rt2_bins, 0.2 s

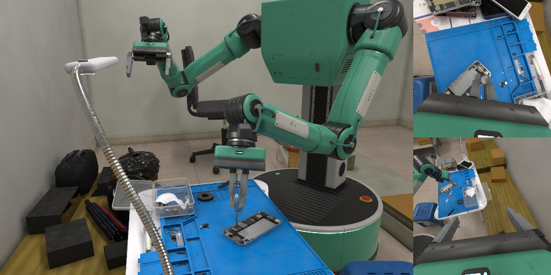R 594 -278 328, 53 50 -68, 73 -68 8, 110. L 708 179 76, 40 23 -89, 51 -86 1, 9. Camera 1198 578 410, -68 -68 -28, -70 71 -3

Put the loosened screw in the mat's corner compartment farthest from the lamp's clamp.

0 128 128 128 128 128 128 0 128 128 131 128 128 128 254
